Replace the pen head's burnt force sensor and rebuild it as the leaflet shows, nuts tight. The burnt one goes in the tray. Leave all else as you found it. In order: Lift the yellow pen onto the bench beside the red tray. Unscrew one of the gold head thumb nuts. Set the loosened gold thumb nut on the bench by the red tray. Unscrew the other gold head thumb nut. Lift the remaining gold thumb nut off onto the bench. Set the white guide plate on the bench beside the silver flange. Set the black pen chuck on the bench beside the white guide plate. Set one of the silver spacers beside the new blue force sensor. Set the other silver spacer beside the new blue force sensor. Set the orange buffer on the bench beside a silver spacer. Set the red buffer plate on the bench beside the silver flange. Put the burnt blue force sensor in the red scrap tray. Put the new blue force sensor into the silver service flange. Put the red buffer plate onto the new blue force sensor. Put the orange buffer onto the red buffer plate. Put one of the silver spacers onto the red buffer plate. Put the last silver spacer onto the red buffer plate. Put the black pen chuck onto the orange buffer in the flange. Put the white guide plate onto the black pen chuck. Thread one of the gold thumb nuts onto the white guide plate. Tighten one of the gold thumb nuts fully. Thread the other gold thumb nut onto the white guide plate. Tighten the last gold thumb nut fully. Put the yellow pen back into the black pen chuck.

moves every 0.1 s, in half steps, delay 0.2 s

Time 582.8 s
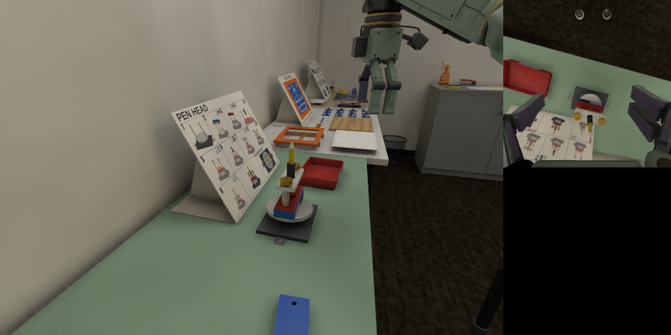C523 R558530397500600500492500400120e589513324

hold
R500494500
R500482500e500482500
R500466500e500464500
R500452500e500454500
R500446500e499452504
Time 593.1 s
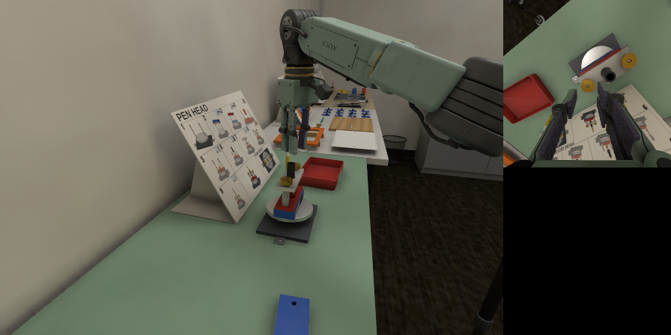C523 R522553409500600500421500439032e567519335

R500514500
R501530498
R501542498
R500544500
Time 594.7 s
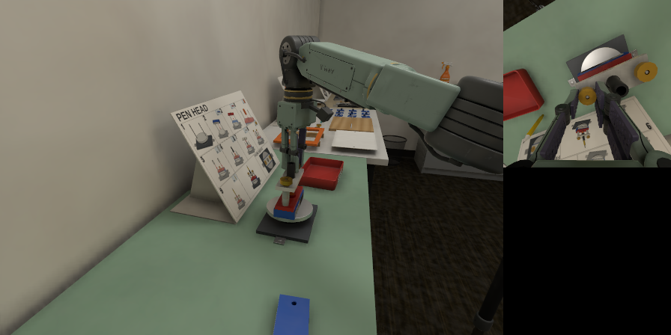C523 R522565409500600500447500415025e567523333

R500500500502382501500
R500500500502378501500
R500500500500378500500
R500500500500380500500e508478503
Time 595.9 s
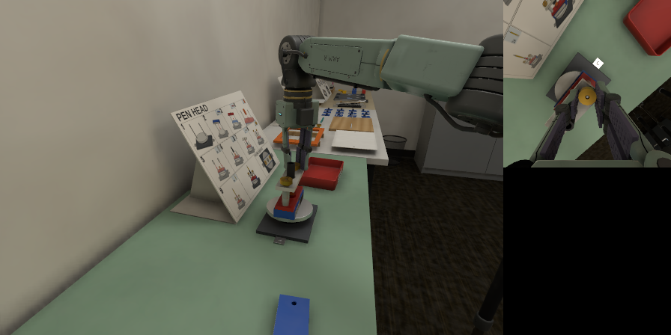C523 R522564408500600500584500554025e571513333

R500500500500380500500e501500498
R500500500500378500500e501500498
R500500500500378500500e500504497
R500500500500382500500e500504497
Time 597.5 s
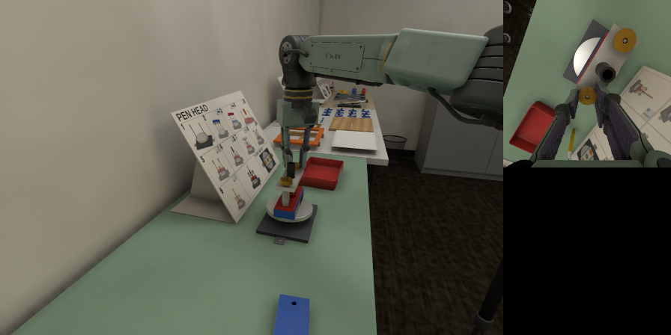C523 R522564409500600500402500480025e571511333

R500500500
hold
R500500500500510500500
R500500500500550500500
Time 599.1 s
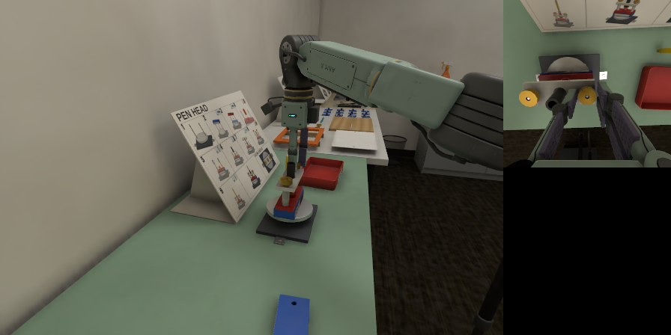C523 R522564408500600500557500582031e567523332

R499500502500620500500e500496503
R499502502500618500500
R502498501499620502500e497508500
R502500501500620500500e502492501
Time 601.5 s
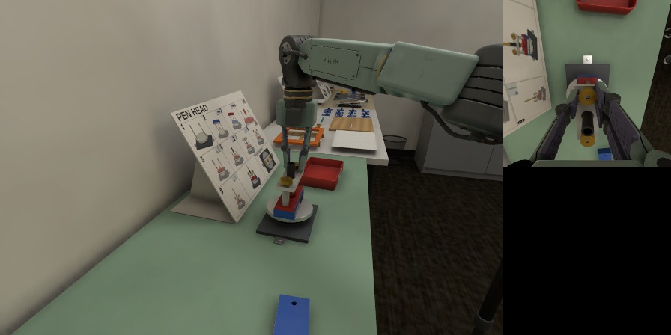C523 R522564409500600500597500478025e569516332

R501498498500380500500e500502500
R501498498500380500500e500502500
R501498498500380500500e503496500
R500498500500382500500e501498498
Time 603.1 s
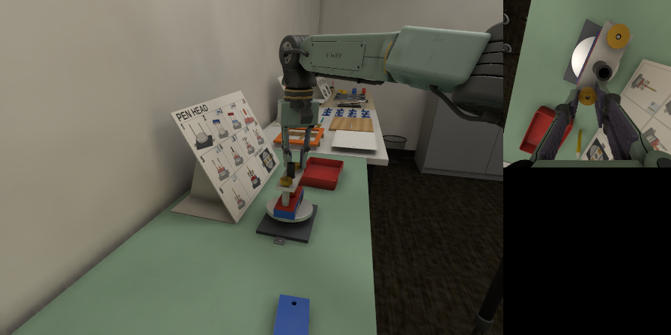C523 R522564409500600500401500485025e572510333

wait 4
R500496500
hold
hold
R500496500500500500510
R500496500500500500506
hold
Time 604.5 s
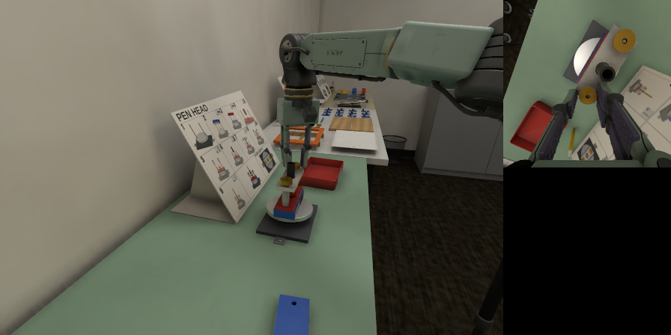C523 R522564409500600500402500482031e572509333

R500500500500620500500
R499502502500620500500
R500500500500618500500
R498500499500618500500
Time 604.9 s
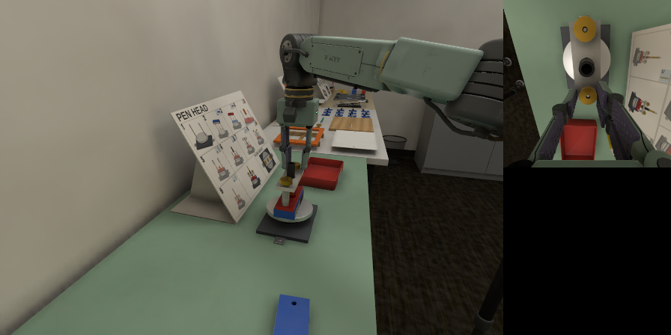C523 R523564408500600500412500548031e570515332

R500500500500622500500
R500500500499622502500e493516502
R500500500499618502500e499502502
R498500499498620499500
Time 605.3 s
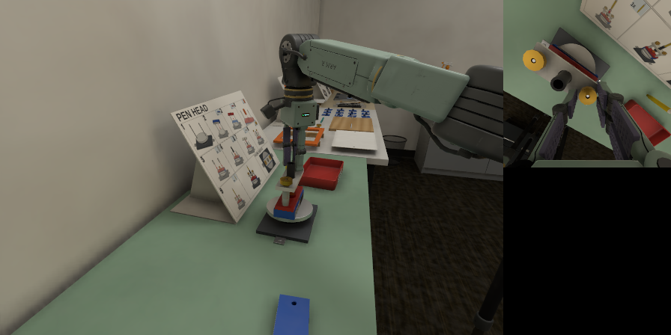C523 R522564408500600501493499600031e567522332

R497500500498620499500e499496504
R499500502500620500500e502494501
R500500500500620500500
R500500500500622500500e501498498
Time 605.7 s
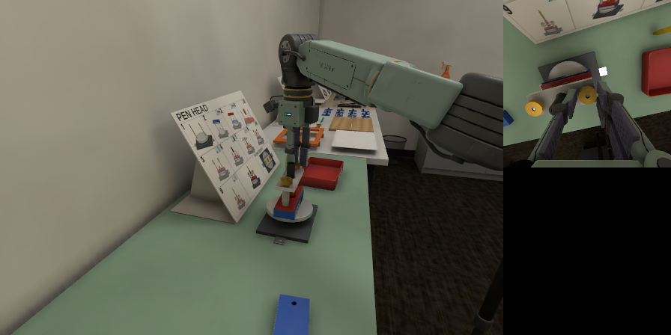C523 R522564408500600500566500575031e567522333

R499502502500620500500
R502500501500618500500e497508500
R502500501500618500500e503494500
R500500500500618500500e503492500
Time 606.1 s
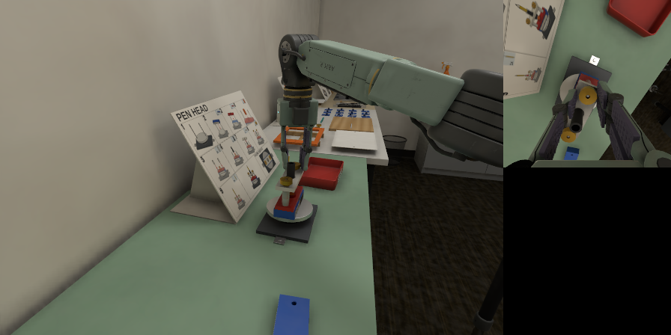C523 R522564408500600500600500495031e567522333

R500498500500620500500
R500500500500622500500e501498498
R500502500500618500500
R502500501500592500469
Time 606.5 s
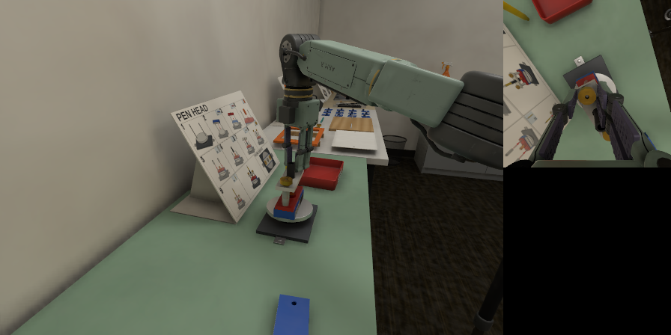C523 R522564409500600500549500413031e567523332

R500500503500548500500
R500500500
hold
hold
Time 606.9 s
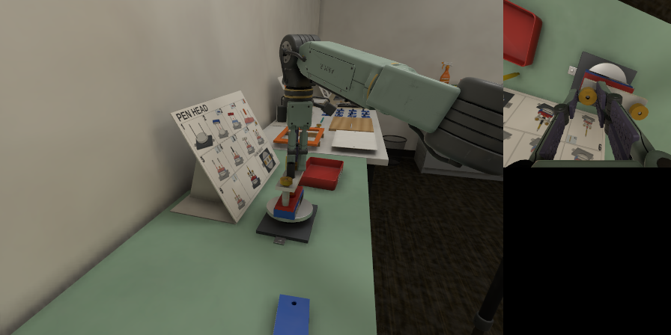C523 R522564409500600500498500400026e566524332

hold
hold
hold
R500498500500474500500
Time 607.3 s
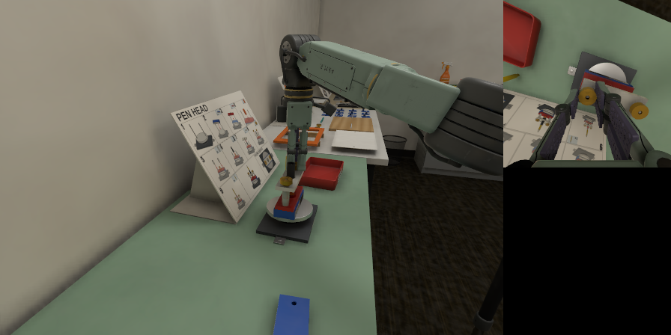C523 R522564409500600500498500400025e566524332

R500498500500426500500
R500498500500392500500e512466501
R498498499500382500500
R498498499500378500500
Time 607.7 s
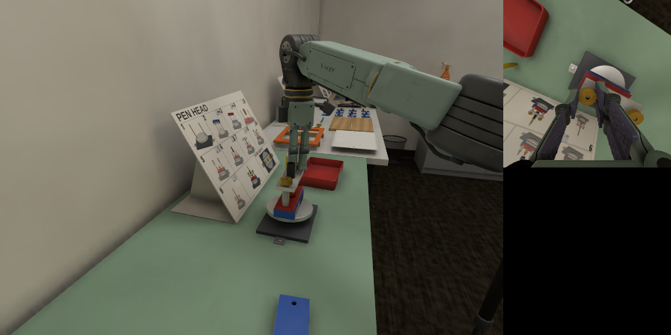C523 R522564409500600500533500406025e568521332

R498498499500382500500
R500498500500380500500
R500498500500380500500e504488501
R501498498500378500500e501498498
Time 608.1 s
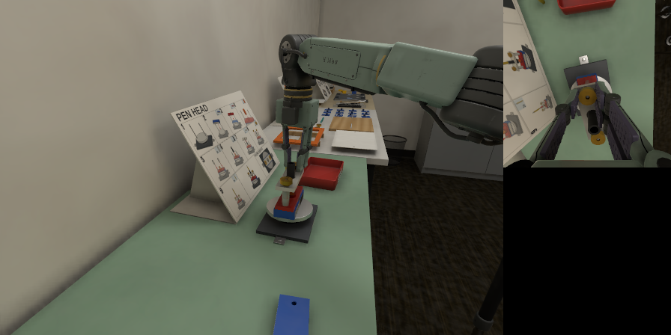C523 R522564409500600500594500466025e570514333

R501498498500380500500e500502497
R501498498500378500500e501498498
R501498498500380500500e503496500
R501498498500380500500e501500498
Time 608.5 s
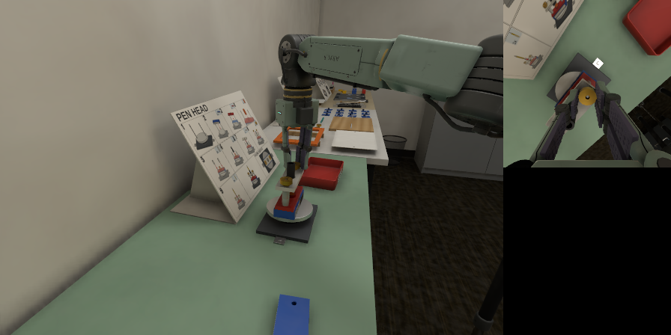C523 R522564409500600500584500554025e570513333

R501498498500382500500
R503498500500382500500e501500498
R503498500500380500500e501500498
R503498500500378500500e498506499
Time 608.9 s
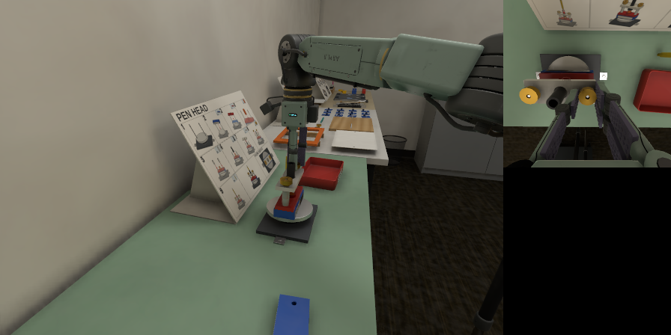C523 R522564408500600500512500599025e571513333

R503498500500380500500e501500498
R502498501500378500500e498506499
R502498501500382500500e500500500
R502498501500378500500
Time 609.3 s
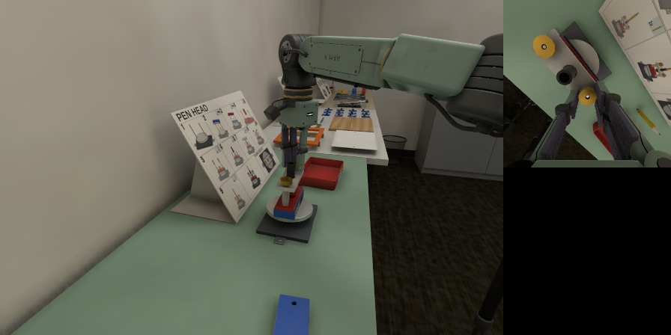C523 R522564408500600500429500571025e571513333

R502498501500378500500e512472504
R502498501500406500500e506486502
R502498501500456500500
hold
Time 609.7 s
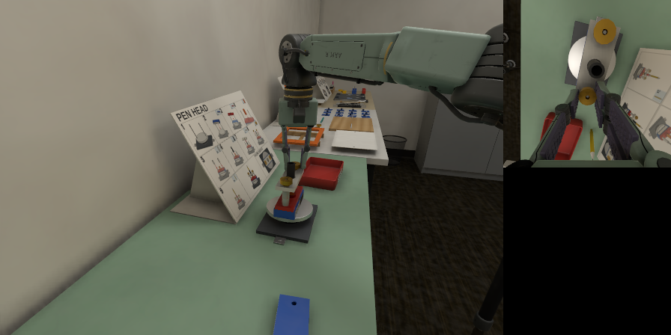C523 R522564408500600500400500491025e572510333

hold
R500498500500500500510
R500498500500500500506
hold
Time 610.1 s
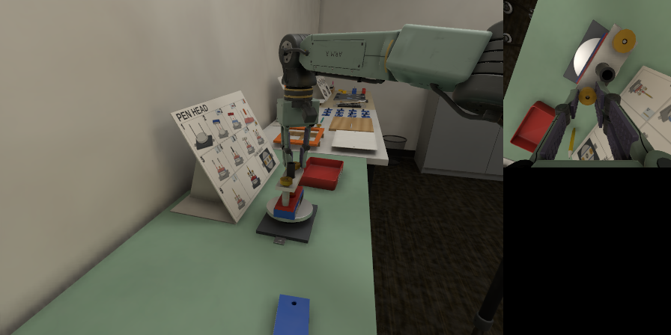C523 R522564408500600500402500480025e572510333

R500500500
R500502500500508500500
R500500500500550500500
R500500500500594500500
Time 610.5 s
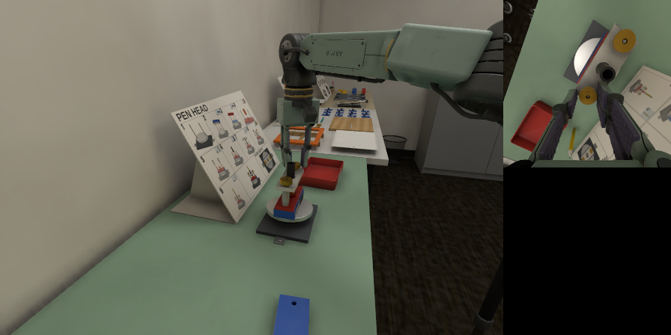C523 R523564409500600500402500480031e572510333

R500500500500616500500e485540494
R498502499500620500500
R498502499500622500500
R500500500499618502500
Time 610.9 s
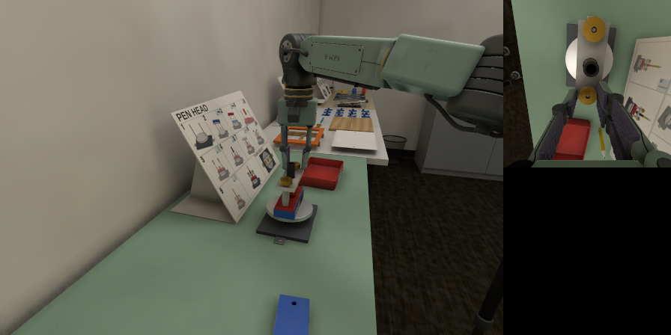C523 R523564409500600500407500536031e570515332

R500500500499620502500
R500500500500620500500
R498500499500620500500e499502502
R498500499500620500500
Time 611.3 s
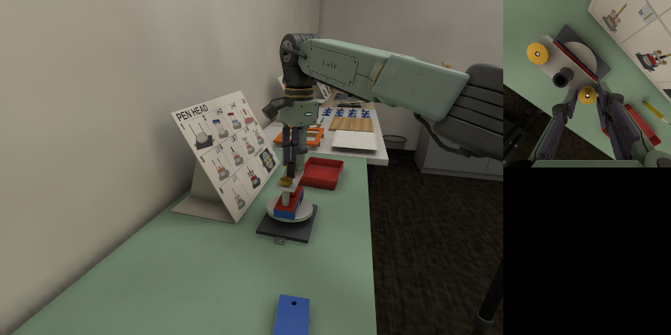C523 R522564408500600500482500598031e567523332

R500500500500618500500e499500502
R499500502500618500500e502492501
R499500502499620502500
R500500500500620500500e499502502
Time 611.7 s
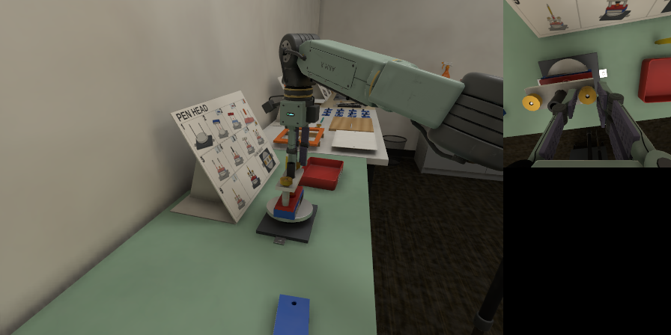C523 R522564408500600500556500583031e567523332

R500500500500622500500e501498498
R500500500500622500500
R502500501500620500500e502494501
R499502502500618500500
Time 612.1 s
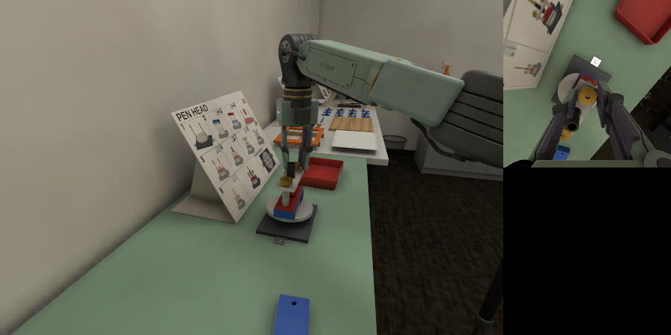C523 R522564408500600500600500507031e567522332

R500498500500620500500e498502503
R502500501500622500500e502492501
R502500501499622502500
R500500500500612500469
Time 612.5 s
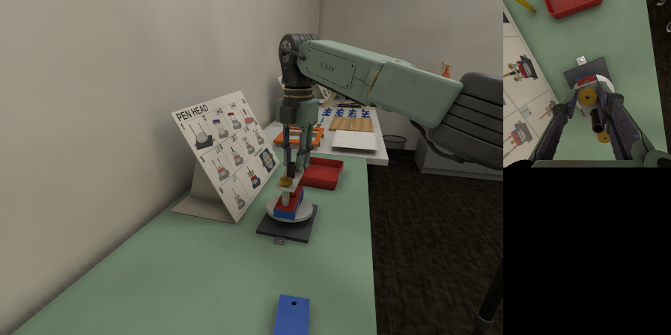C523 R522564409500600500568500427031e567523333

R500500500500570500500
hold
hold
R502498501500500500500
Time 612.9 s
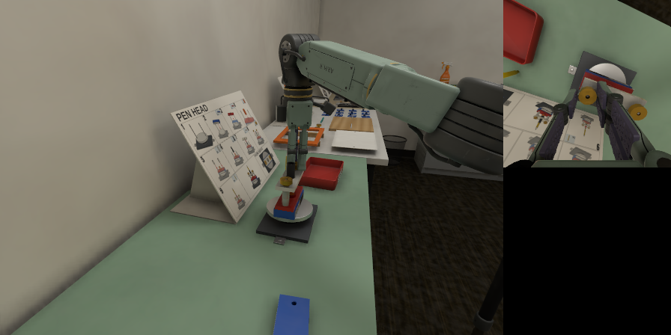C523 R522564409500600500498500400026e566524332

hold
R502498501500492500500
R500498503500450500500
R499498502500404500500
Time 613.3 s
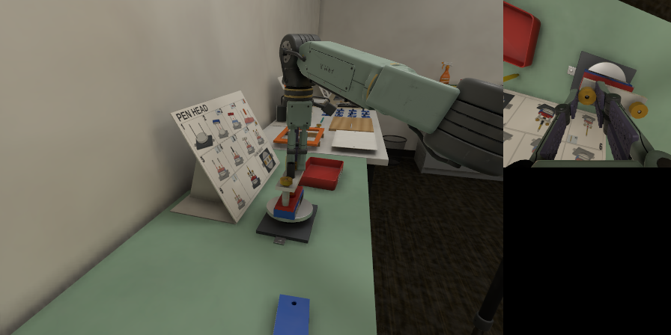C523 R522564409500600500499500400025e566524332

R499498502500382500500
R499498502500382500500
R500498500500380500500
R500498500500378500500e514462501
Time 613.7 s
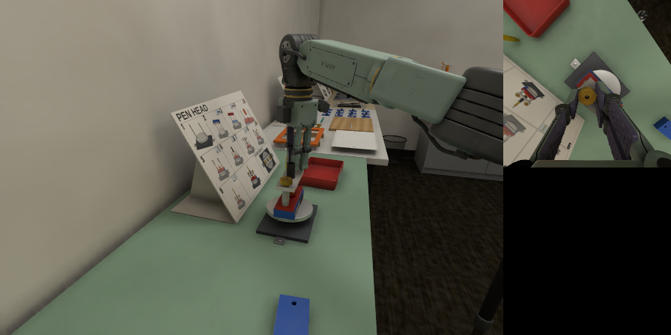C523 R522564409500600500562500422025e568519333

R500498500502378501500
R500498500502380501500e506488499
R500498500500380500500
R500498500500382500500e500500500
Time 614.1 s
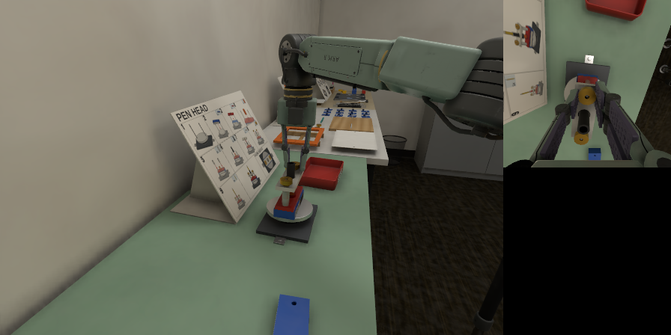C523 R522564409500600500599500489025e570513333

R500498500500380500500e501502498
R500498500500382500500e498506499
R500498500500382500500e501500498
R501498498500380500500e503494500
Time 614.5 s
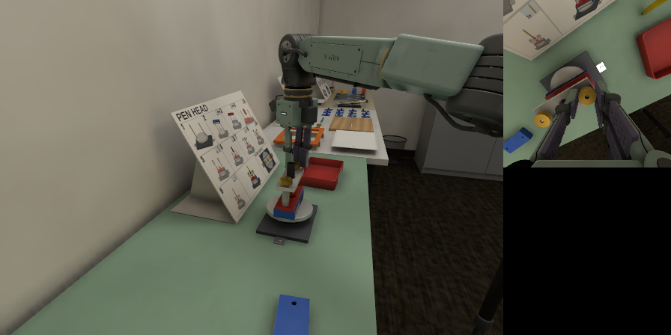C523 R522564409500600500562500578025e570513333

R501498498500380500500e501500498
R501498498500380500500e503496500
R501498498500380500500e498504499
R501498498499378502500e501498498
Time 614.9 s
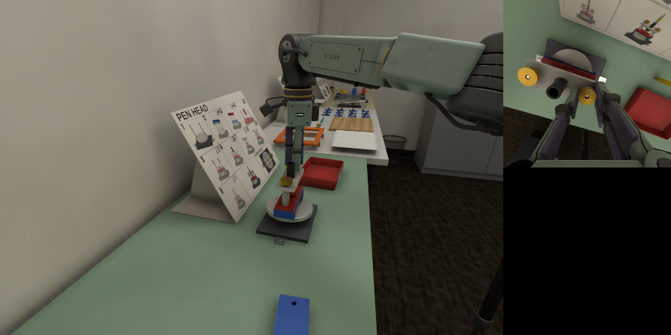C523 R522564409500600500478500598025e571513333

R503498500500382500500e498504499
R503498500500380500500e502496501
R503498500500378500500
R503498500500388500500
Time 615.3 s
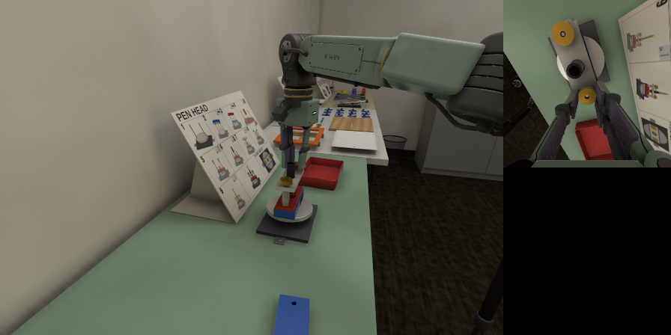C523 R522564409500600500410500544025e571513333

R503498500500430500500
R503498500500472500500
hold
hold
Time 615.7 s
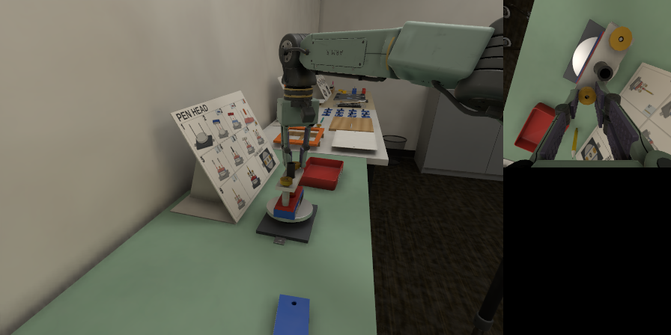C523 R522564409500600500402500480025e573508333

R503498500500502500510
R503498500500502500506
hold
hold
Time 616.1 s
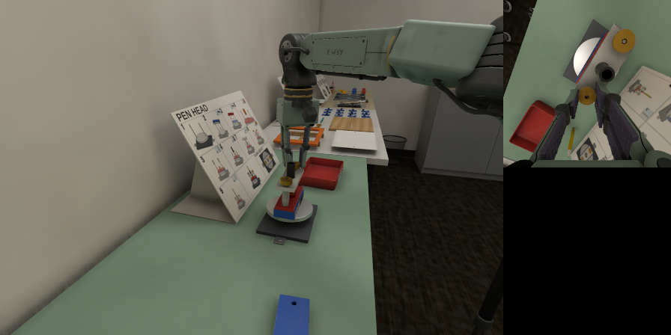C523 R522564409500600500402500479027e573508333

R500502500500508500500
R500502500500550500500e490522497
R498500499500596500500
R498500499500616500500
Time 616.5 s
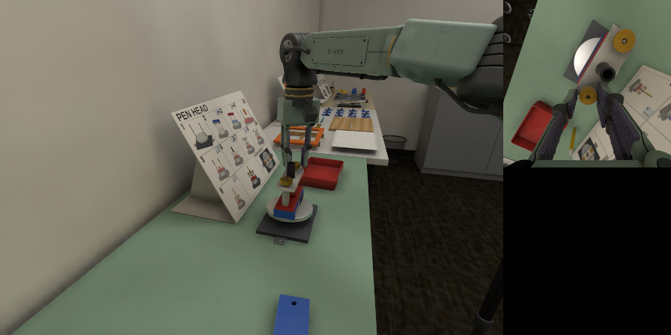C523 R523563409500600500401500486031e572510333

R498500499497618500500
R500500500497618500500
R500500500500622500500
R500502500500622500500
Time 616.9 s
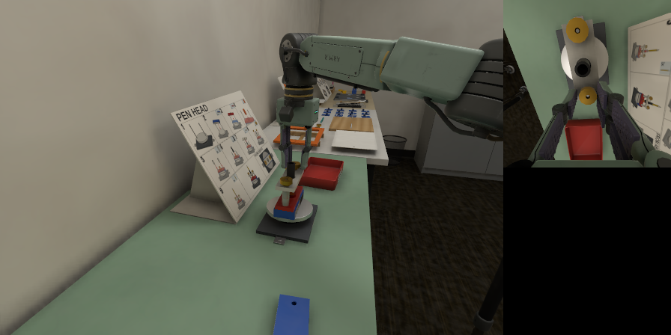C523 R522563408500600500424500565031e569517332

R500502500500622500500e486536502
R499500502500620500500e494514501
R497500500500618500500e499500502
R498498499500618500500
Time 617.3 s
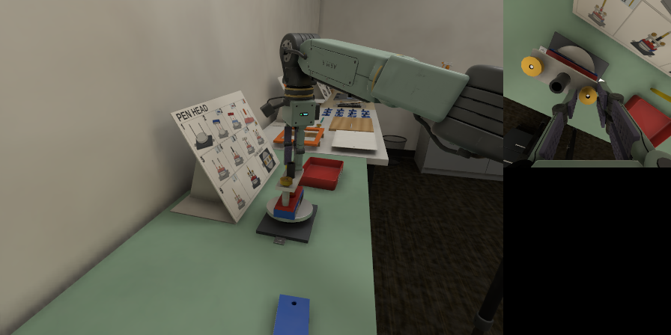C523 R522564408500600500505500600031e567522332

R500500500500620500500e500494503
R499502502500620500500
R500500500499620502500
R500500500500620500500e502494501
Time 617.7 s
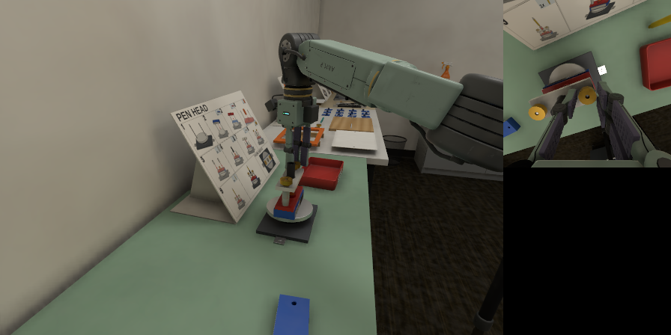C523 R522564408500600500581500559031e567522332

R502500501500620500500
R502498501500622500500e502494501
R499500502500620500500e502492501
R500500500500620500500
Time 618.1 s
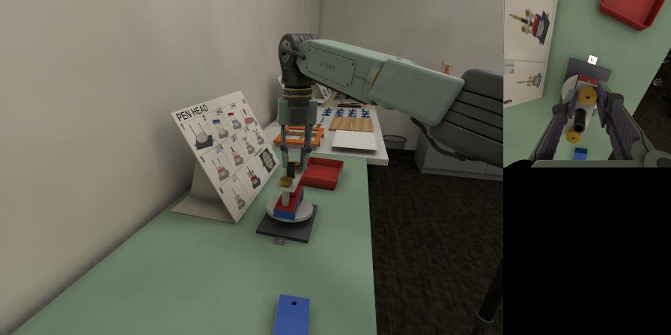C523 R522563409500600500596500474031e567522333

R502500501500622500500e500500500
R500502500500620500500e502494501
R500500500500610500469
R500498500500568500500
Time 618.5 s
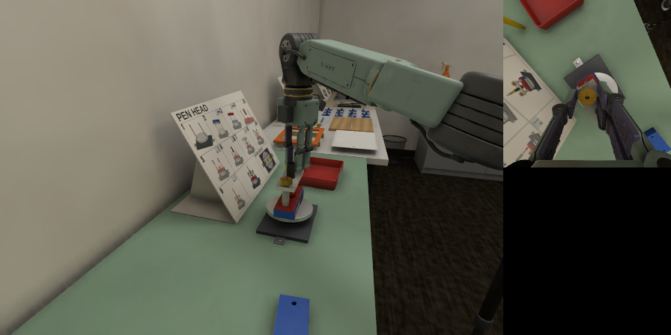C523 R522564409500600500539500408031e567522333

R500500500500526500500
hold
hold
hold
